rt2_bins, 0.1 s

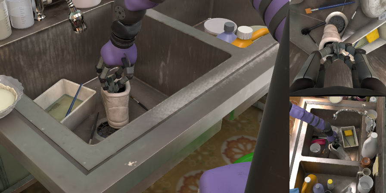R 593 361 144, 16 22 -96, -36 92 15, 0, tips 19 -7 148, 18 9 148, -18 8 148, -18 -7 148. Camera -308 277 796, 79 -1 -61, 0 -100 0

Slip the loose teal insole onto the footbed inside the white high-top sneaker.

0 128 129 128 127 131 142 255 128 128 128 128 128 128 128 128 128 128 128 128
